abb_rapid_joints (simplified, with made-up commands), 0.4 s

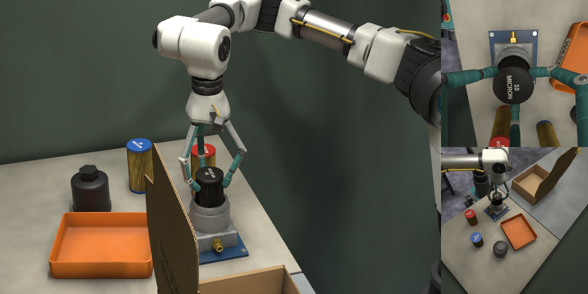R joints 108 47 -92 102 -80 96 -101, 504 -158 969, 0 0 -100, 91 -41 0, 50, tips 0 -33 198, 25 16 199, -26 17 199. Torso joints 276. Base. Camera 673 1050 1739, -14 -86 -49, -99 16 0
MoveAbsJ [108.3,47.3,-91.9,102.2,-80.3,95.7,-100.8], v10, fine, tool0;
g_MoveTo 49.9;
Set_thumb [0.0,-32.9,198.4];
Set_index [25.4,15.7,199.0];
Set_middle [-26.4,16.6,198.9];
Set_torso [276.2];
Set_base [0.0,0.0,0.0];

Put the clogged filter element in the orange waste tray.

MoveAbsJ [110.8,46.8,-90.1,101.1,-78.0,98.9,-100.9], v60, fine, tool0;
g_MoveTo 33.9;
Set_thumb [0.0,-6.1,190.9];
Set_index [-7.2,-4.3,186.0];
Set_middle [6.8,-3.7,186.1];
Set_base [0.0,-0.1,0.0];
